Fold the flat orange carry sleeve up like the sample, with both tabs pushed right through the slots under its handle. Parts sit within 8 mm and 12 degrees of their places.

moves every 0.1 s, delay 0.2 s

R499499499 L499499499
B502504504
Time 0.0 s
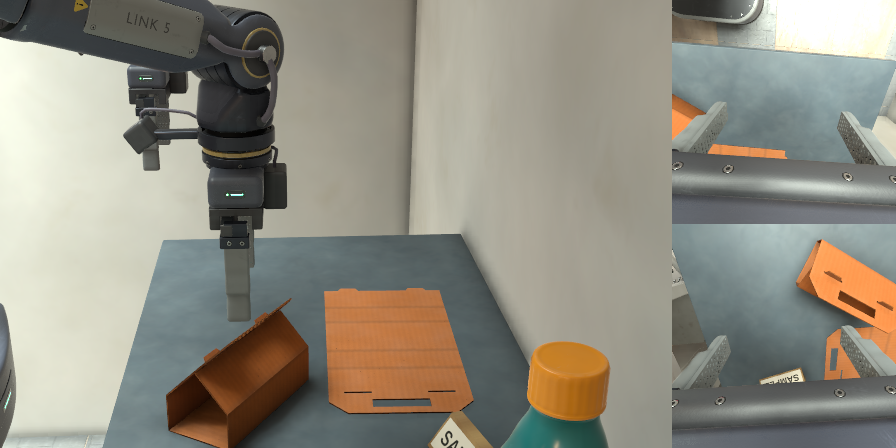C521 R480594451500600500494500600110e427511399 L442590548500600500494500600110e370505528

B508515516
B516529531
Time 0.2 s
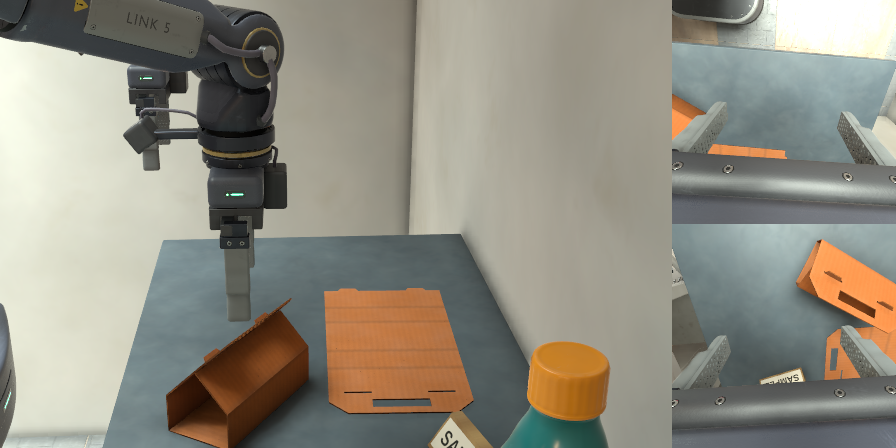C521 R480594451500600500494500600110e427511399 L441590548500600500494500600110e370505528

B523542544
B525548549
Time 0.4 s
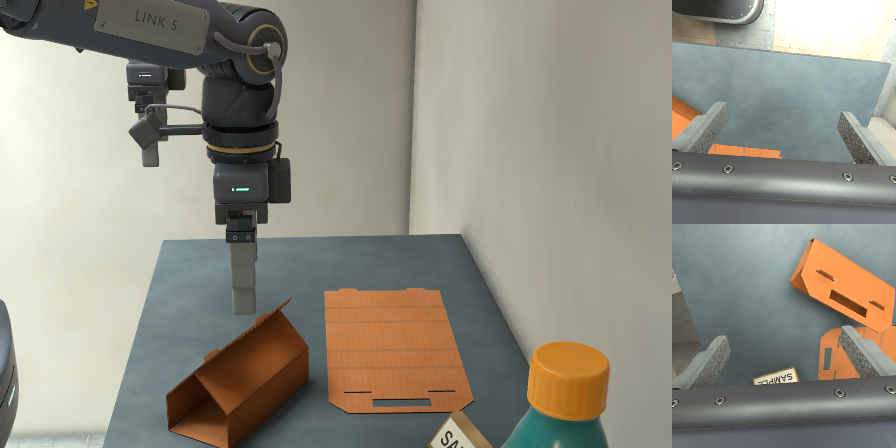C521 R481594457500600500491500600110e429511402 L440589552500600500491500600110e370505530

B526550552
B523544546
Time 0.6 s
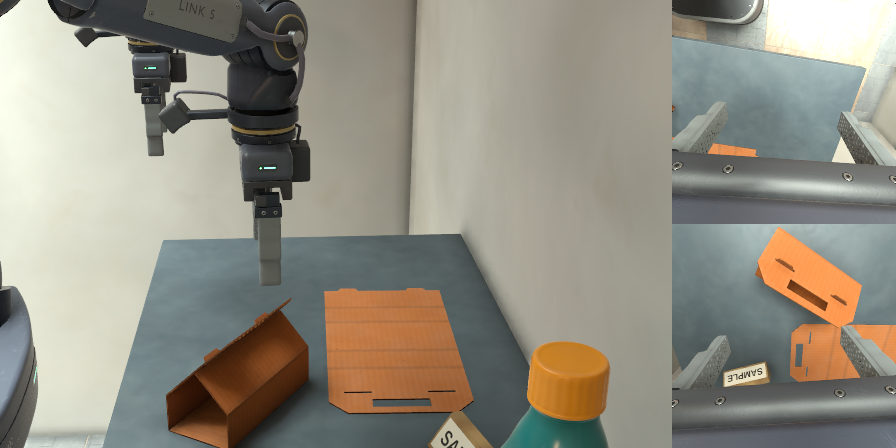C521 R485594475500600500484500599110e436511414 L438590568500600500484500599110e369505539

B518534536
B511521522
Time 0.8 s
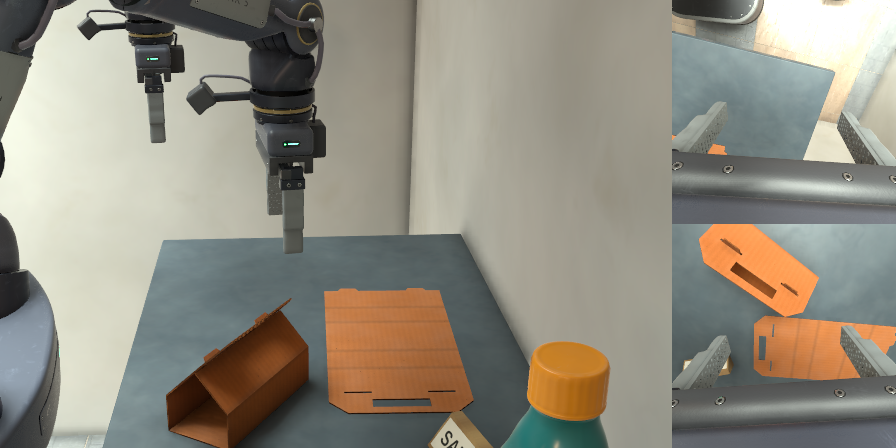C521 R488595495500600500477500597110e444511430 L434590584500600500477500597110e368505549

hold
hold
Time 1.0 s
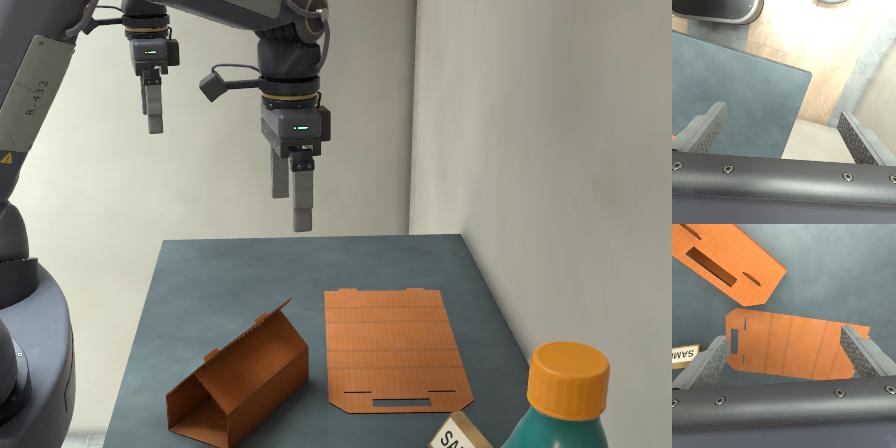C521 R489594508500600499472501596110e448511443 L431590594500600499472501596110e365505557

hold
hold
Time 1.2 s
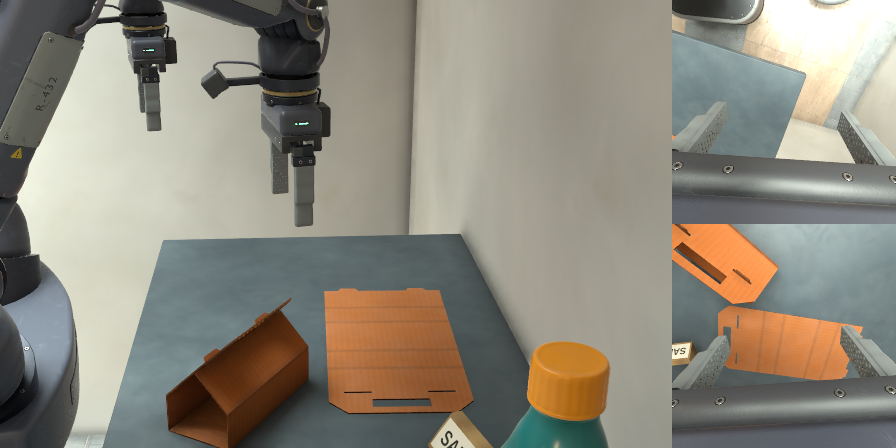C521 R488594509500600500472500596110e449511446 L430590595500600500472500596110e364505559

hold
hold
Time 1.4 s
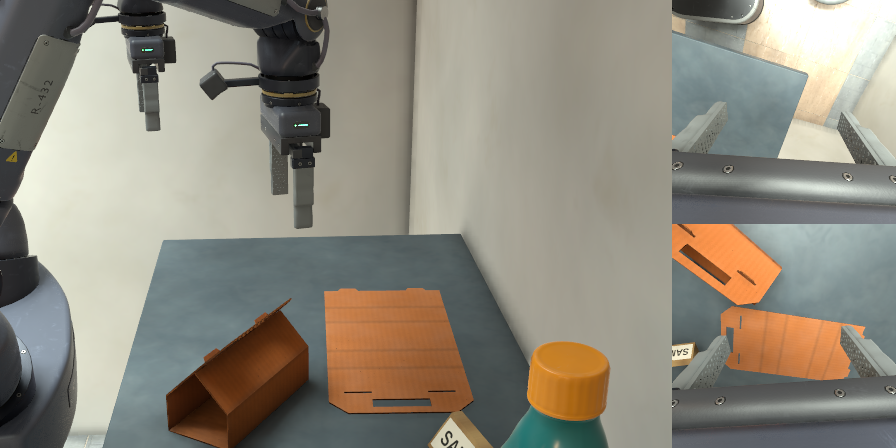C521 R488594508500600500472500596110e449511445 L430589593500600500472500596110e365505559

hold
R506501496 L514501492500501500500
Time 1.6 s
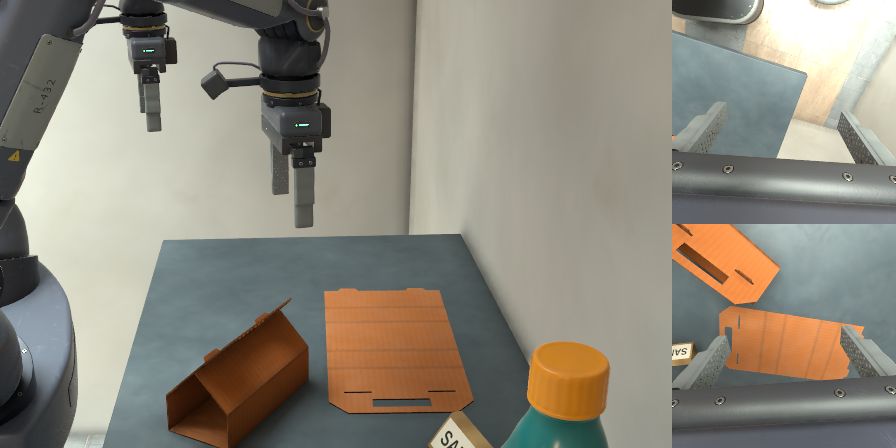C521 R489594509500600500472500596110e449511446 L430590594500600500472500596110e365505559

R513503492500501500500 L531504485
R521507489500503500500 L548507478500502500500
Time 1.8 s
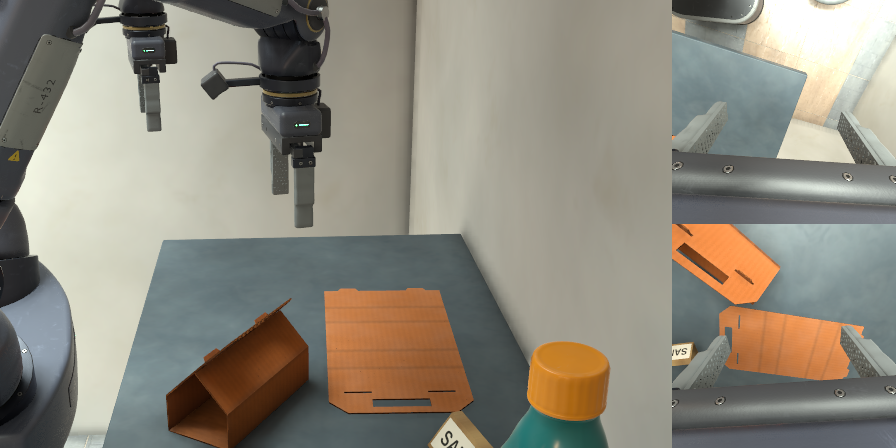C521 R489594509500600500472500596110e449511446 L430590594500600500472500596110e365505559

R524508487501503500500 L556508473500503500500
R525509487501503500500 L560509471500503499500
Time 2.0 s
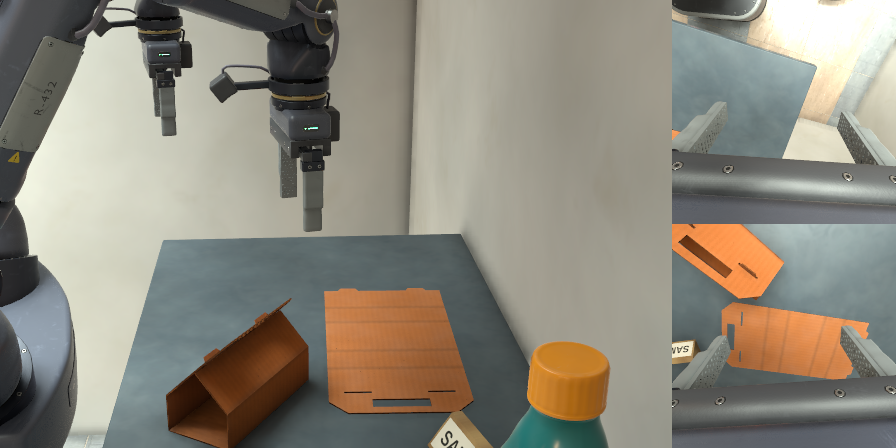C521 R492595507500600500473500596110e450511446 L439591591500600500473500596110e369505562

R525509486501503500500 L560510471500503499500
R525511486500503500500 L560511472500503499500
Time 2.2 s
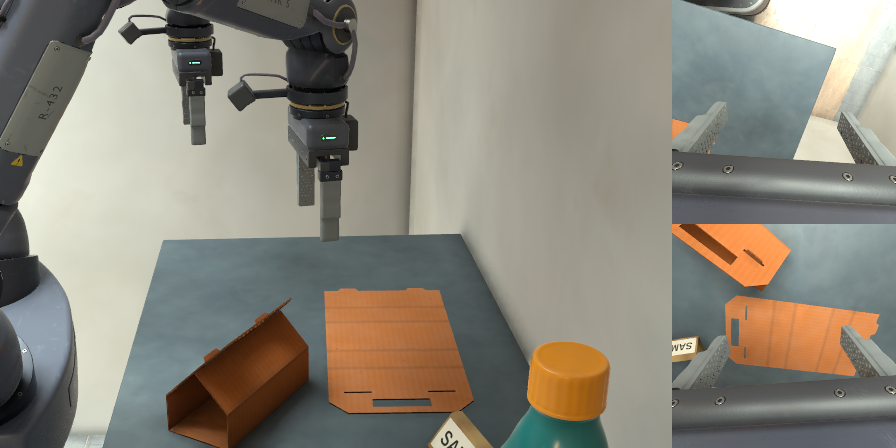C521 R498597504500600500475500597110e452513445 L451593585499600500475500597110e378506567

R525512487500503500500 L559513472499503499500
R526513487500504499500 L560515471499503499500
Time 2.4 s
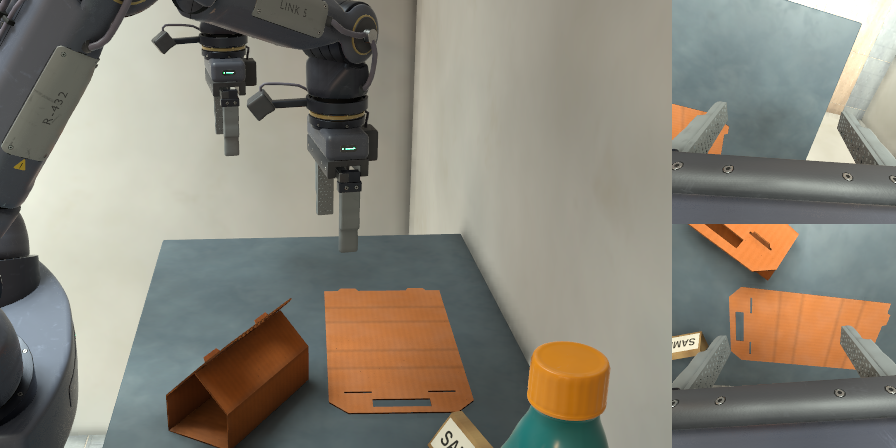C521 R503600502499600501477499597110e455514445 L464596579499600500477500597110e389508570

R525515487501504499500 L559517472500504499500
R524517487501504500500 L558518473500504499500
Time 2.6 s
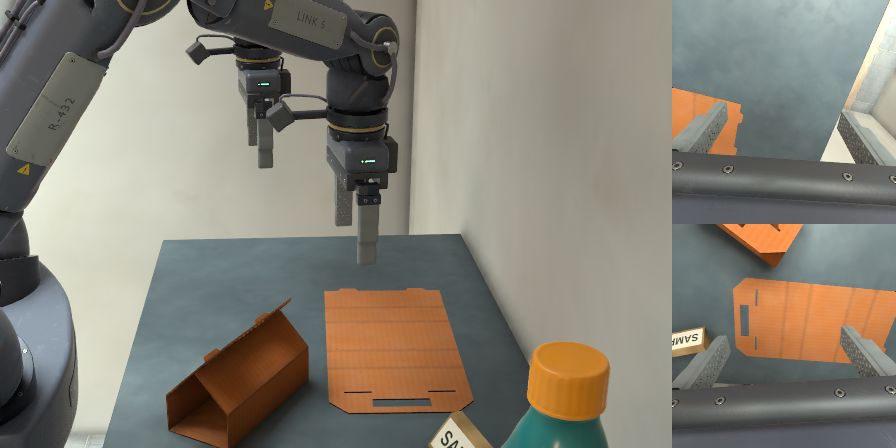C521 R509602499499600501480499598110e458516445 L477599573500600499479501598110e400511572

R524520487500504500500 L558521473500504499500
R524522487500504500500 L557525474500504499500
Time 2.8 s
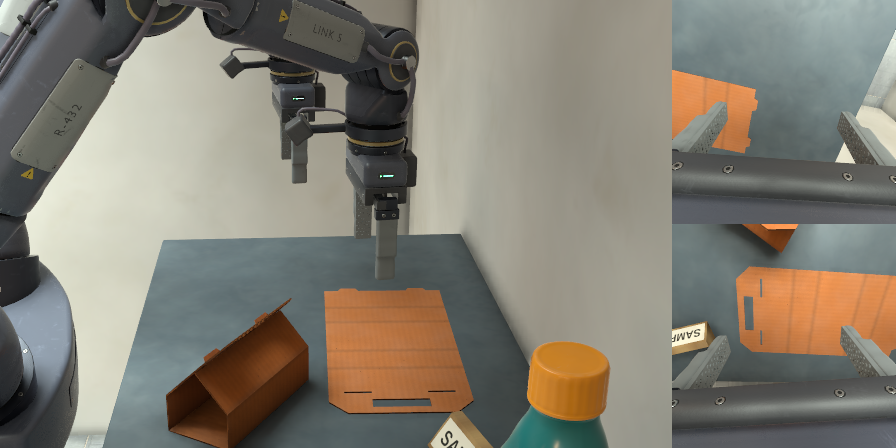C521 R514606497500600501482499598110e460518446 L489602567500600499482501598110e413515572

R523525488501504499500 L555528475500505499500
R522530489501505499500 L552533477499506499500
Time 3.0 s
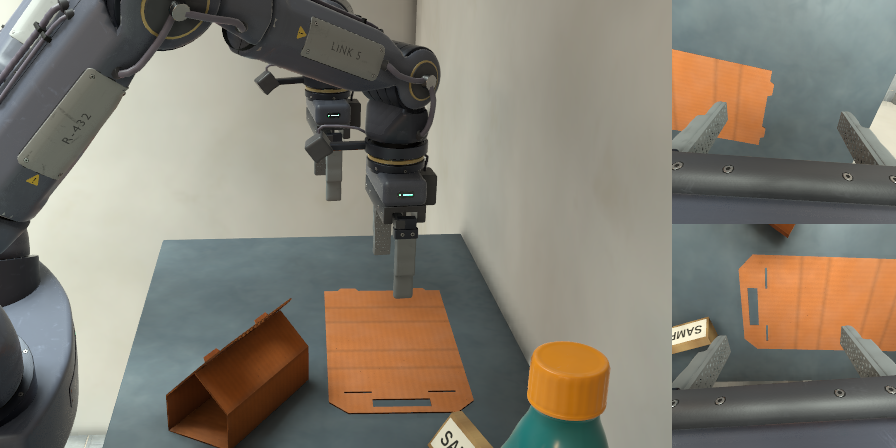C521 R518609495499600501485499599110e464521446 L499606563500600499484501599110e425521570

R520535490501506500500 L549538478499506499500
R518542491501506500500 L543547481500505499500
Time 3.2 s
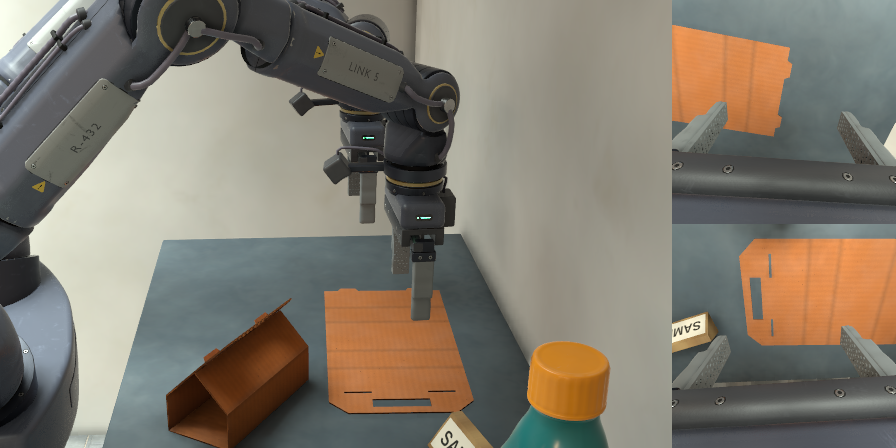C521 R525616492500600502488498599110e467524446 L513613557500600498488502599110e436529567

R515547492500505500500 L534552485500505499500
R508543495 L521547492
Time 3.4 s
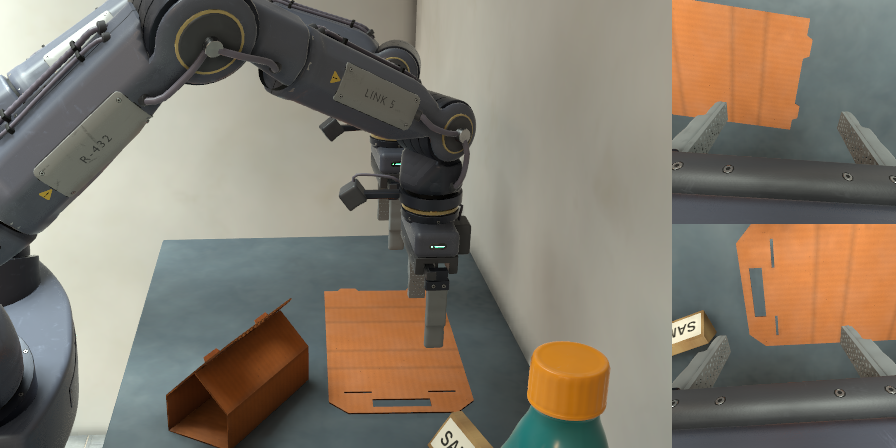C521 R529624490500600503493497600110e471528447 L523622552500600497493503600110e446539563

R503534498 L510538497
R500519499 L503522500
